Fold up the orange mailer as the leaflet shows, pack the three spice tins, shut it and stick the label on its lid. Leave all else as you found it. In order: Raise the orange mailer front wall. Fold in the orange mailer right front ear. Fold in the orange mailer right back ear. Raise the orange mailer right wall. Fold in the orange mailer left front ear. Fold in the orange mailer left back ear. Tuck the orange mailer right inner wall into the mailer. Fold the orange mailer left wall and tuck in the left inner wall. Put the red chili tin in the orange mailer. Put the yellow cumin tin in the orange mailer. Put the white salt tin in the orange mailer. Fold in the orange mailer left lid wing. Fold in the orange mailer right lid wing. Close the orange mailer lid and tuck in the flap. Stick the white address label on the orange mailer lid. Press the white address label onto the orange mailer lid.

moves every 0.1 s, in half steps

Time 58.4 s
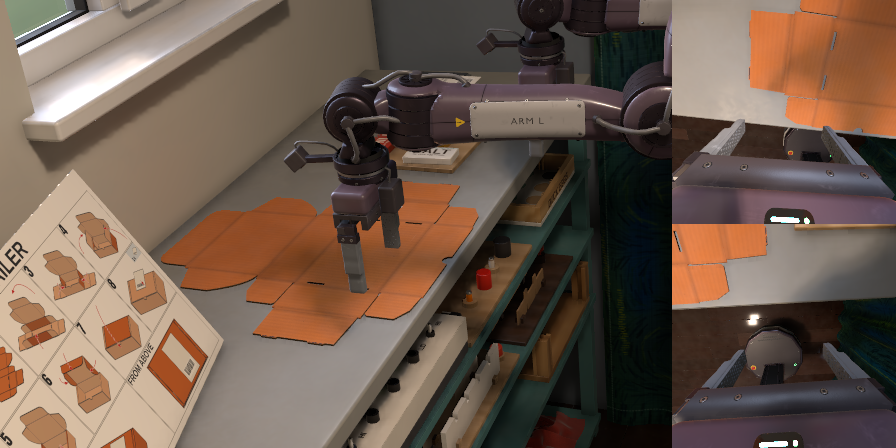C526 R559674658500600500540500592110e648628643 L489674571500600500540500592110e577623548

R502498500500500500470 L502498500500500500460
R496490502505500510500 L520496502498512506460
R486478503512500525500 L549494506499530516460
R482470503517500533500 L575492510500544524500
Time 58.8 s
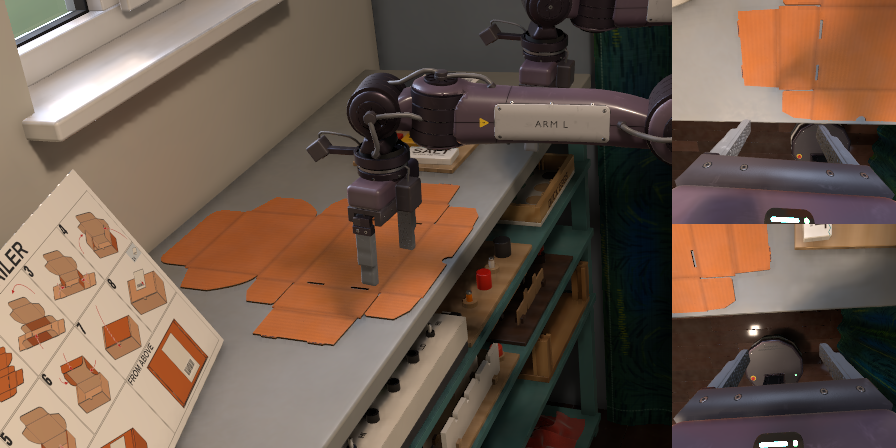C526 R556671658488599506540499592093e652628645 L495674571492600500554504584087e584625546

R482466503517500537500 L591488513498554530460
R480466504517500537500 L595488515496558532460
R476464504517502537500 L596488517498558532460
R474464502517502535500 L590490517498556530460
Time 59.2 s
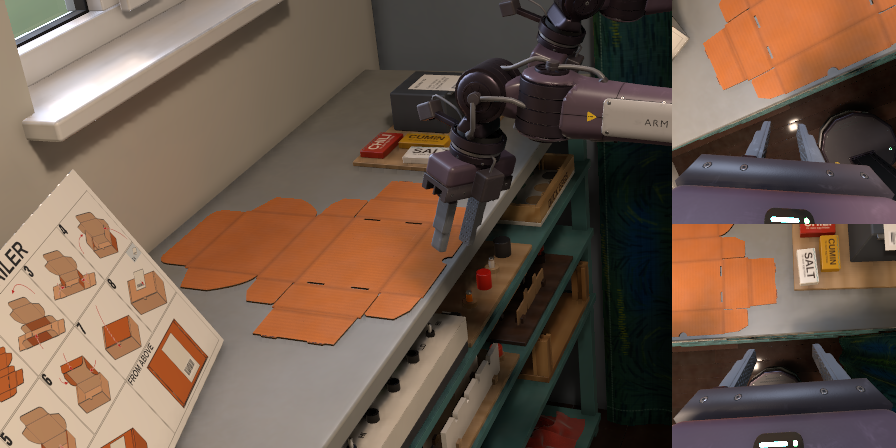C526 R551663659462590520542498591080e660625664 L516671575469595507581523554029e610627531

R474464500517500535500 L583490516498554528463
R484474501512498525500 L571492513498546522500
R498492502505500510500 L557492512499534518500
L539496507501522512500
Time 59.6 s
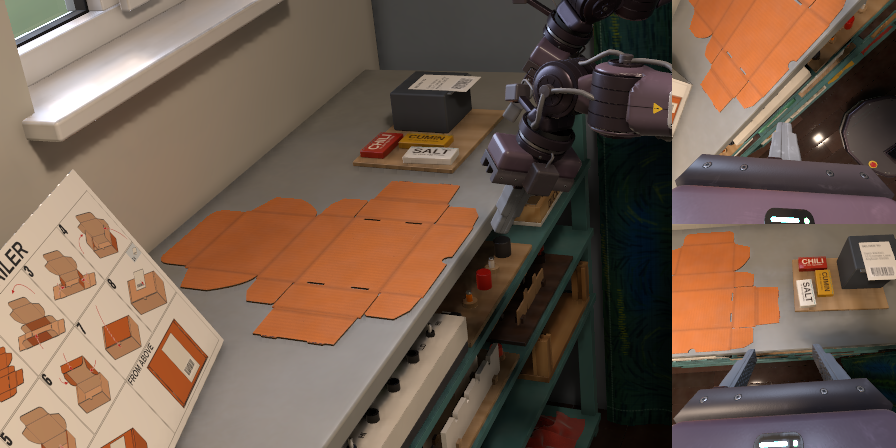C526 R548659660449582526542497591080e657616685 L531669578457588518589538525000e620617505

L518498501
L506500500500502500500
hold
hold
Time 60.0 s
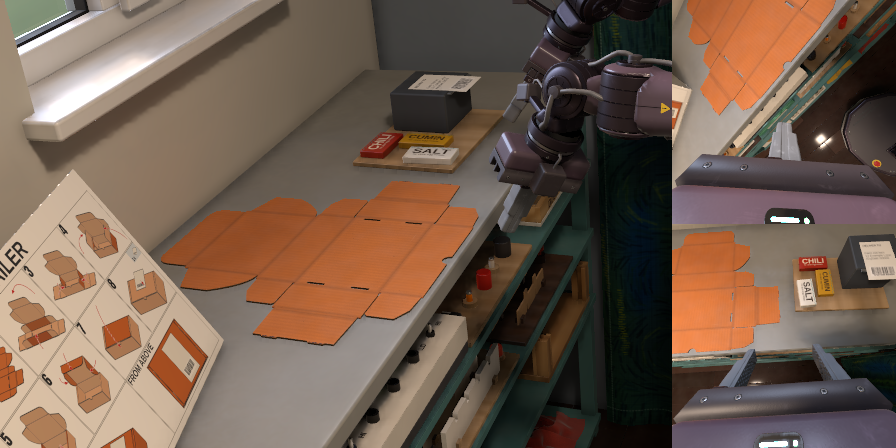C526 R548659660449582526542497591080e657616685 L532669578457588519589538524000e621617505

hold
R502498498
hold
R502498498
R504496498 L504498498
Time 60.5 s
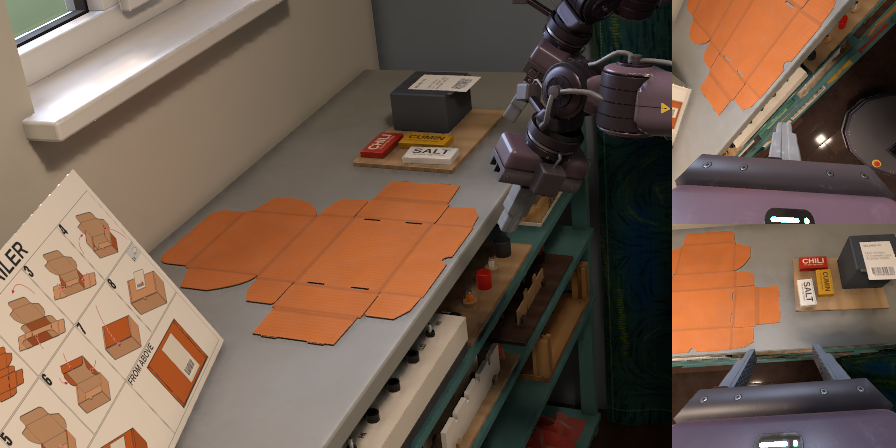C526 R548659659449582526542497591080e657616685 L532669578457588519589538524000e621617505

hold
hold
L502498500
Le487498491
Le466490471
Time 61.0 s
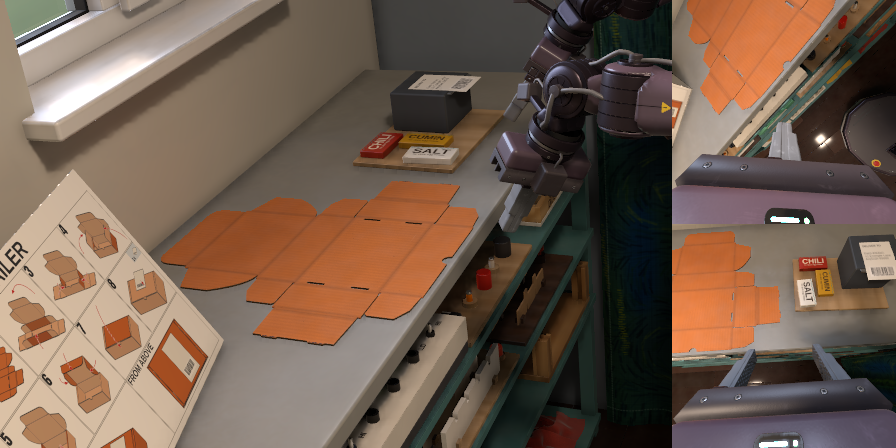C526 R549659659449582526542497591080e657616685 L532669578457588519589538524000e620617504

Le449484458
Le443480458
Le441478462
Le437476465
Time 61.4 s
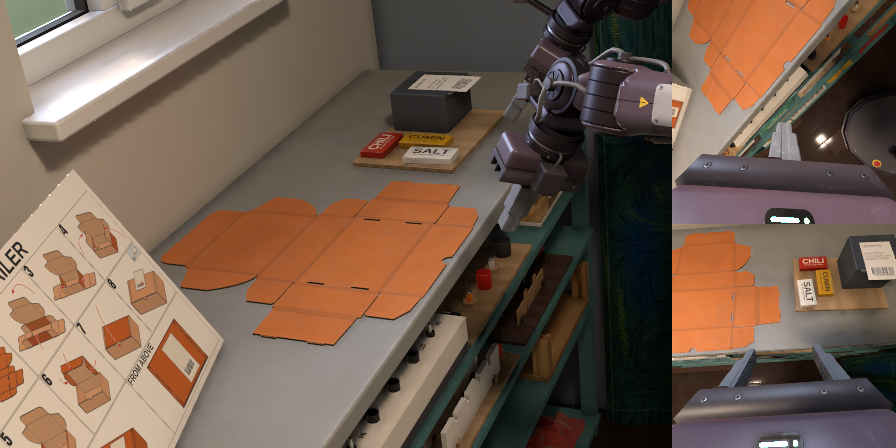C526 R548659659449582526542497591080e657616685 L532669578457588519589539524000e607612494

Le435474469
L502498502e436472475
Le436470479
R502500500 Le437468483
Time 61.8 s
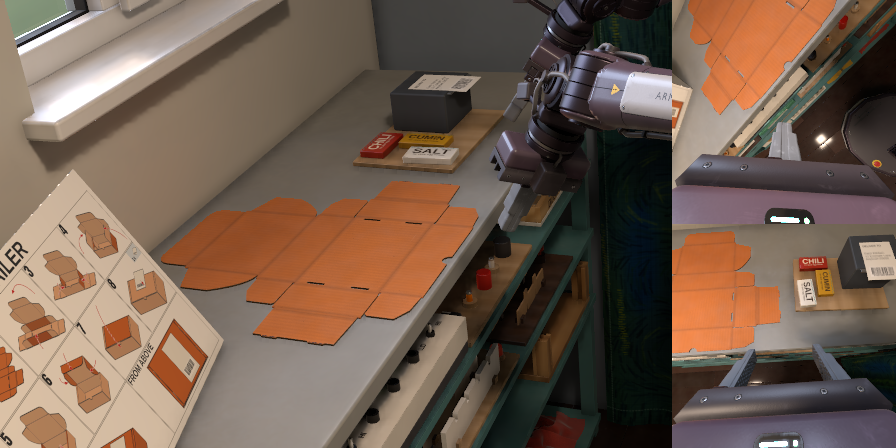C526 R548659659449582526542497591080e657616685 L532669578457588519589539524000e592605488

Le437466485
Le437464491
Le441466494
Le446466498
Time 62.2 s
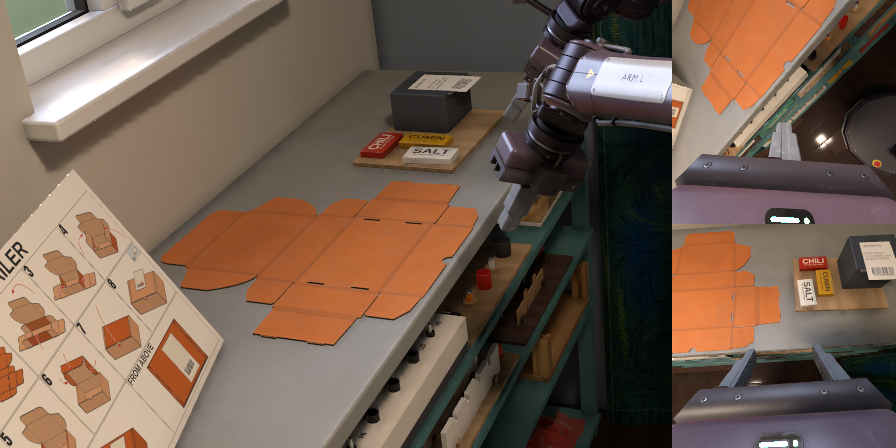C526 R548659659449582526542497591080e657616685 L532669578457588519589539524000e578596485

Le450468500
Le454470503
Le456470505
Le460472507
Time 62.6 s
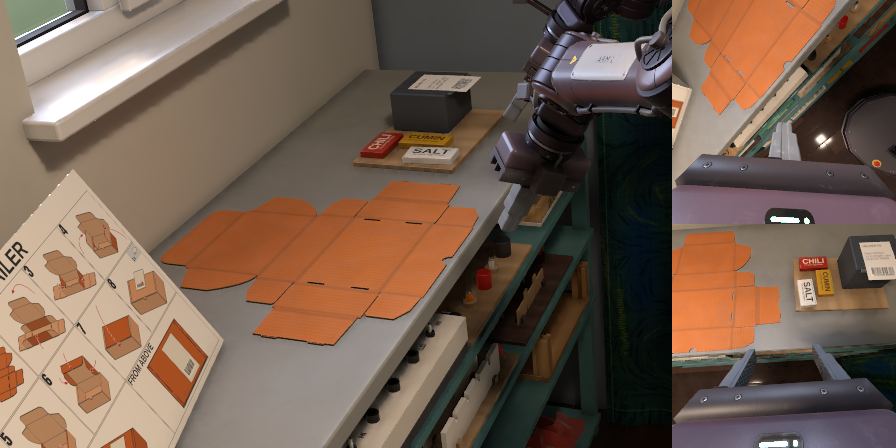C526 R548659659449582526542497591080e657616685 L532669578457588519589538524000e568589486

Le463472509
Le463472509
Le467474509
Le469476512
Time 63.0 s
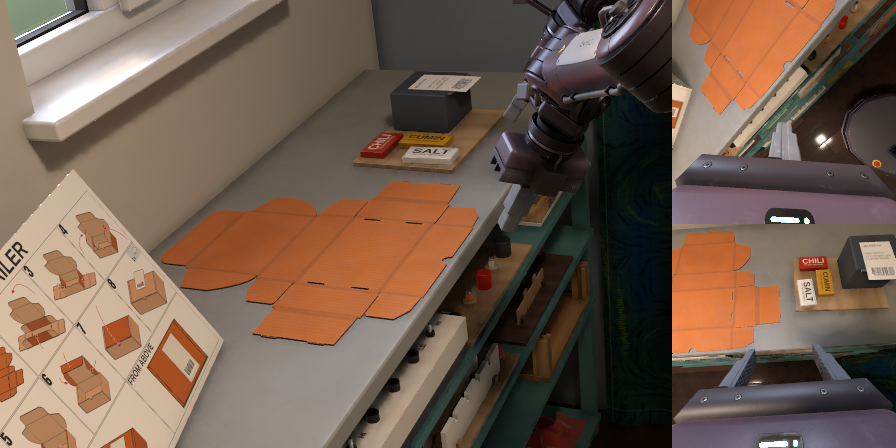C526 R548659659449582526542497591080e657616685 L532669578457588519589538524000e560582488

Le467472513
Le469474512
Le475480512
L504500500
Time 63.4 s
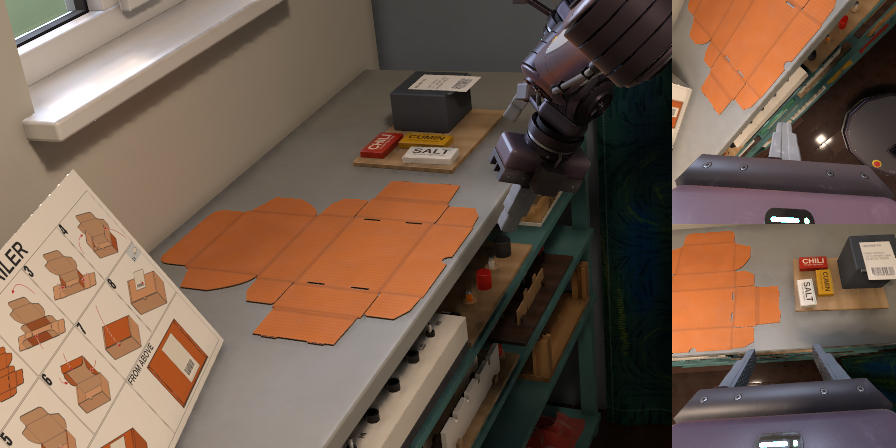C526 R548659659449582526542497591080e657616685 L532669578457588519589538524000e554577491

hold
hold
hold
hold
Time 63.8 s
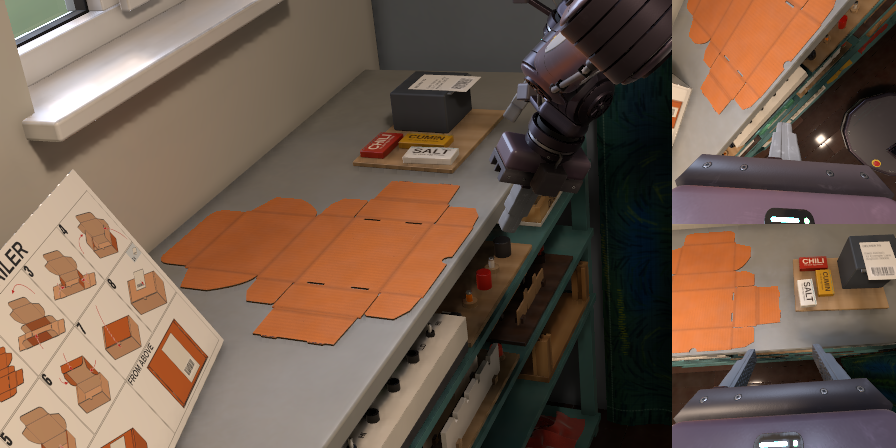C526 R548659659449582526542497591080e657616685 L532669578457588519589538524000e554577491

Re493490515
Re488482527
R502498502500500502500e486484525
Re484488521
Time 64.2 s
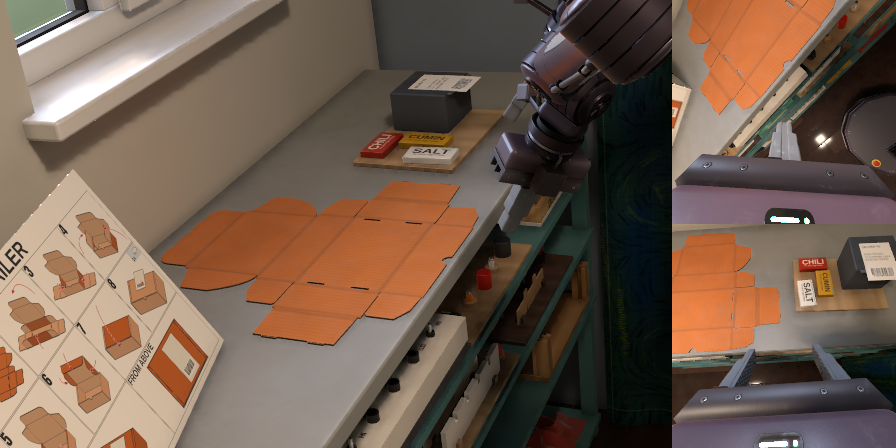C526 R548659659449582526542497591080e655612690 L532669578457588519589538524000e554577491

Re479486520
Re475484518
Re473484518
Re471484516
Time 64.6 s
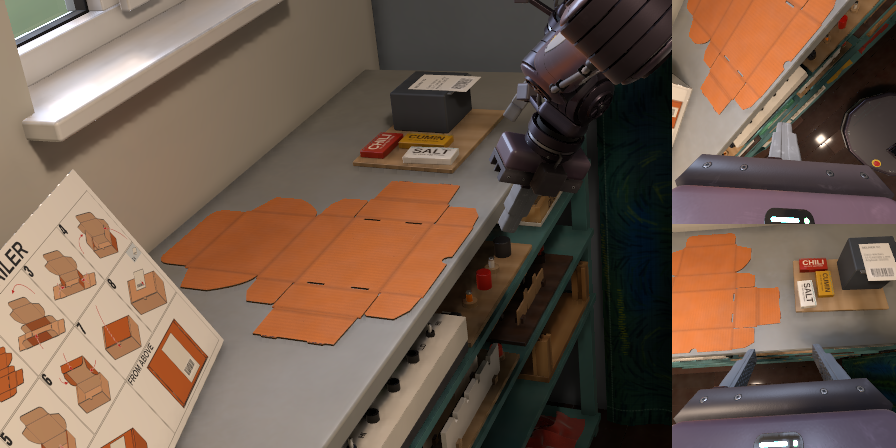C526 R548659659448581526542497591080e650608696 L532669578457588519589538524000e554577491

R502500500e467482517
Re463478519
Re461474519
Re457470519
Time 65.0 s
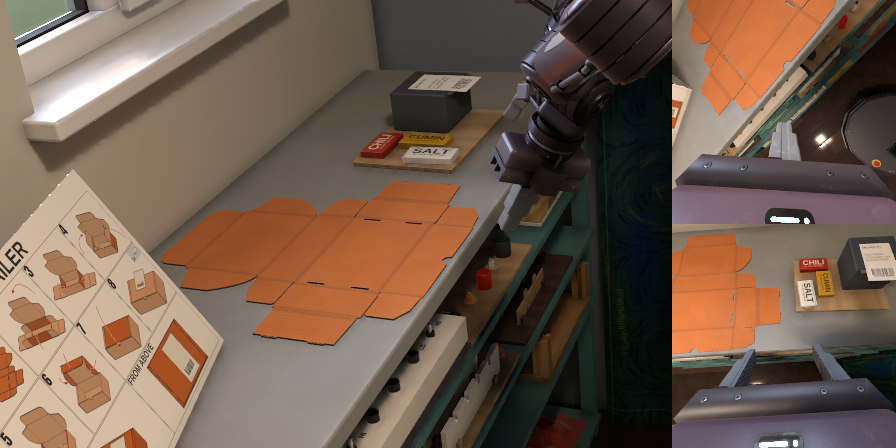C526 R548659659448581526542497591080e640600702 L532669578457588519589538524000e554577491

Re455466519
R502500500e453462518
Re451460516
Re451456514
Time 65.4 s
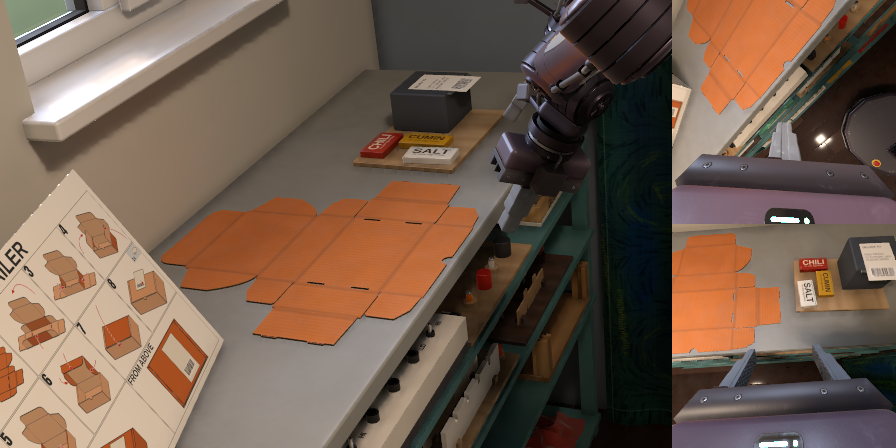C526 R548659659448581526542497591080e632593705 L532669578457588519589538524000e554577491

Re449450514
Re449446510
Re448444506
Re448444502
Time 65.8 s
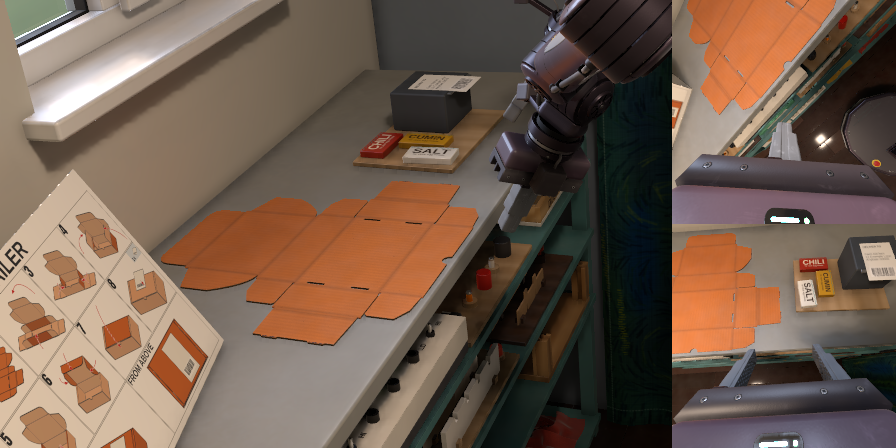C526 R548659659448581526542497591080e621581708 L532669578457588519589538524000e554576491

Re454448500
hold
hold
hold
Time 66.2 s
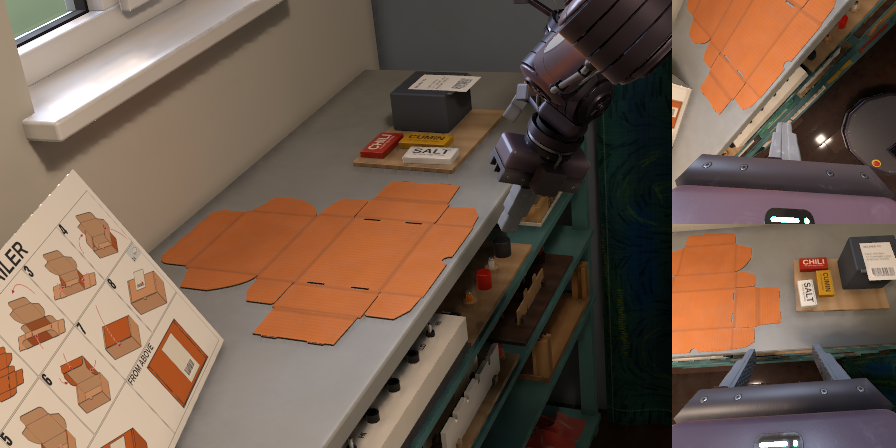C526 R548659659449582526542497591080e615575708 L532669578457588519589538524000e554576491

hold
B501501500
B506505498
B515513495
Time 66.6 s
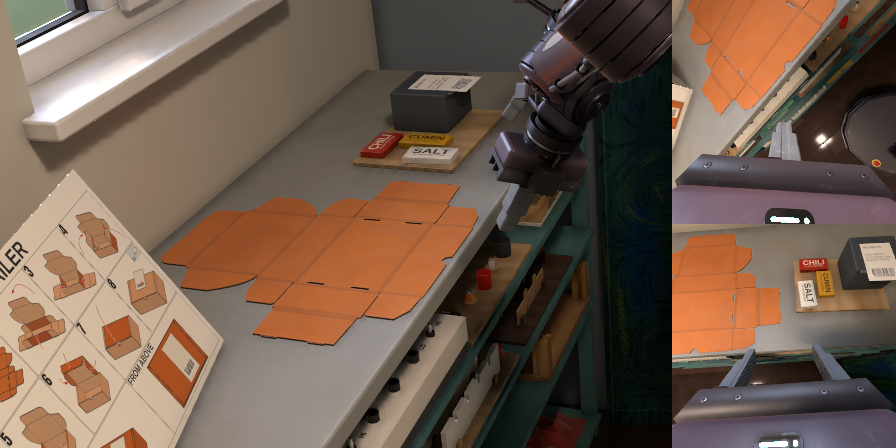C526 R547659659448582526542498591080e614575707 L531669578457588519589539523000e552576490

B524522492
B533530490
B540536488
R496500496 B544539487
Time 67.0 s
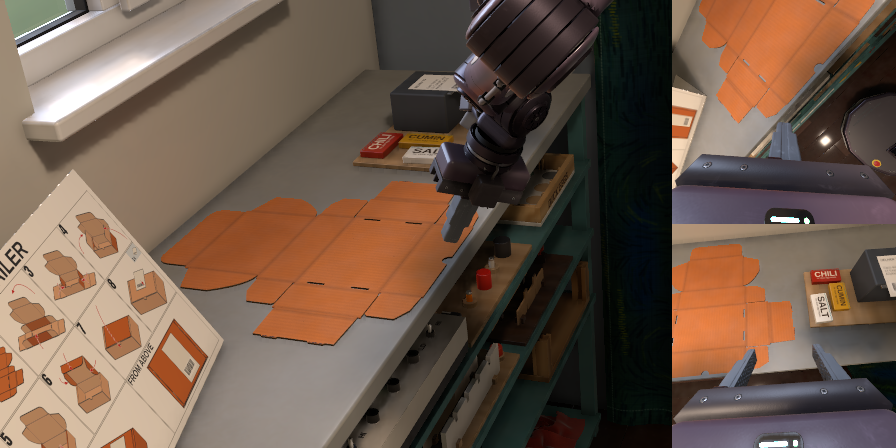C526 R529659656450582528545497589080e600575702 L509669575458588520590538520000e532577488

B545540486
B544539486
B541537486
B536532488
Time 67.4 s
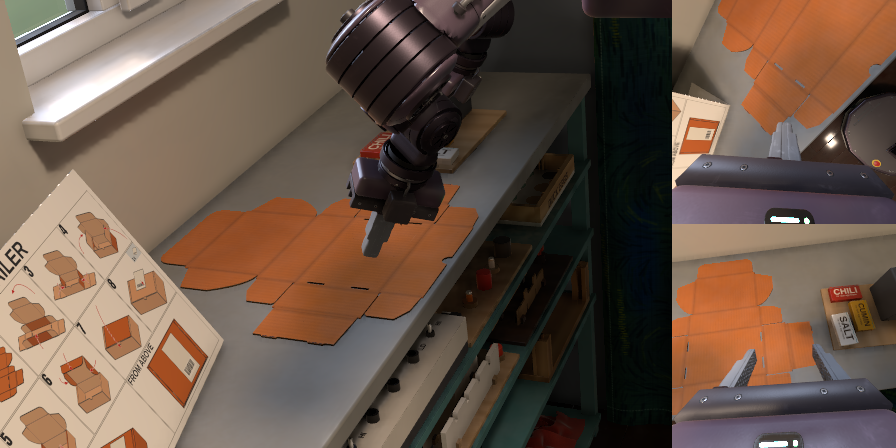C526 R507659652451582530549497587080e581575696 L484669573459588522591538517000e502576484

B530526491
B521519494
B512511496
hold
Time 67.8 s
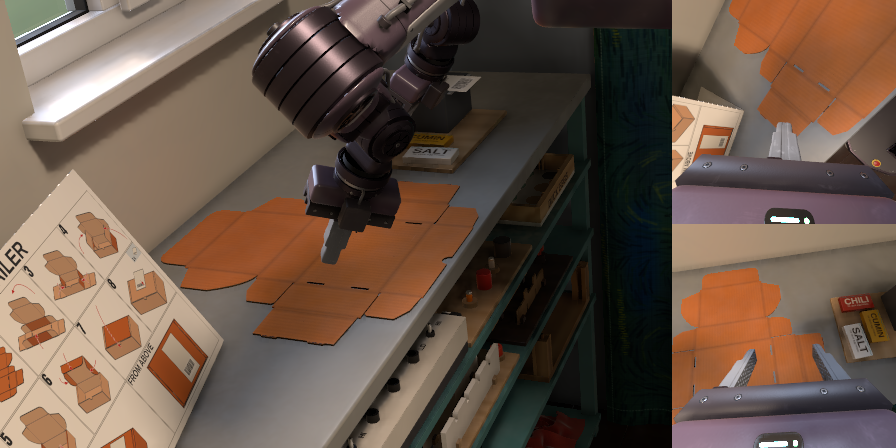C526 R498659651452582531551497586080e571575694 L473669572460589523591538515000e487576483

hold
hold
hold
hold
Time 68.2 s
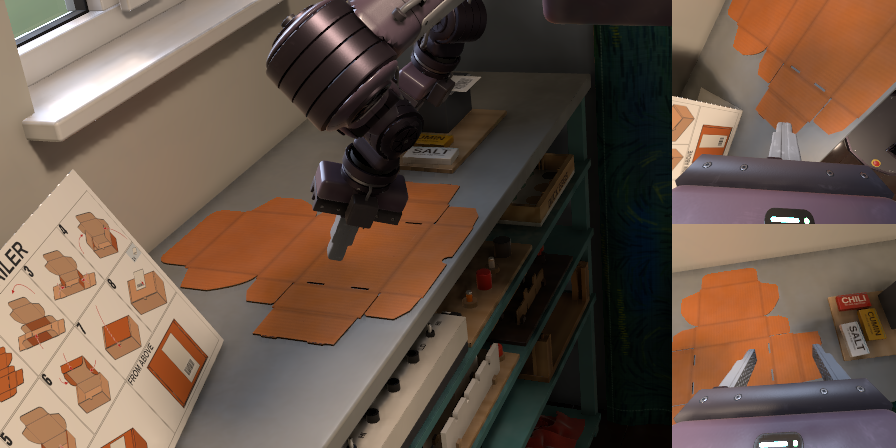C526 R499659652451582531551497586080e570575693 L475669572459588523591538515000e487576483

hold
hold
hold
hold
